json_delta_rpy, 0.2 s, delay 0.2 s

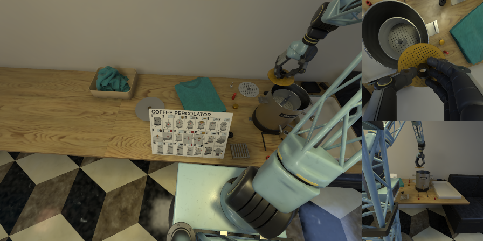R 693 -278 331, 1 4 -100, 37 93 4, 26, tips 0 -24 175, 30 19 177, 0 25 179, -30 19 177. Base. Camera 7 209 926, 50 4 -86, 8 -100 0

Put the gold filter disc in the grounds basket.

{"arm": {"position": {"x": -4.3, "y": -15.3, "z": -10.3}, "rotation": {"roll": -0.1, "pitch": -0.3, "yaw": 0.7}, "grip": 0.08}}
